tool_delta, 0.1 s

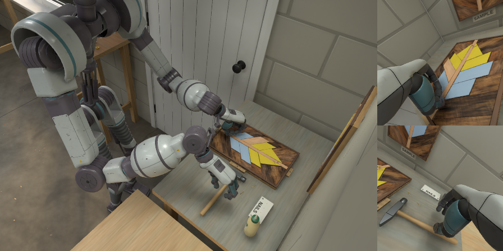R 160 959 569, 7 100 -6, 76 -9 -65, 35, tips 21 30 154, 34 86 154, 9 86 154. L 249 1001 901, 10 99 3, -95 11 -28, 0, tips 24 -48 133, 28 -65 135, 9 -54 82. Base. Camera 1897, 2 73 69, 100 -3 0

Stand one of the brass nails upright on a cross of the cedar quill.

R500499501500500500501t500500500i500501500m500500501 L500499492500500500500t501497499i501503498m500499500 B500500500
